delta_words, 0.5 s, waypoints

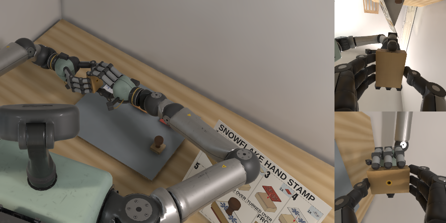R -84 1393 1217, -82 20 53, -16 -98 11, 71, tips 0 -47 145, 23 42 146, 0 42 146, -23 42 146. L -99 1398 1226, 82 -18 -54, 55 1 83, 47, tips 0 32 144, 23 -33 146, 0 -33 146, -23 -33 146. Base. Camera 1603, 8 78 62, 99 -10 0

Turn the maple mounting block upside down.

R right 0 tipnear 1 open 19t500489500i500511500m500511500r500511500 L away 1 tipaway 0 close 15t500486497i500510498m500511498r500511498 B500500500
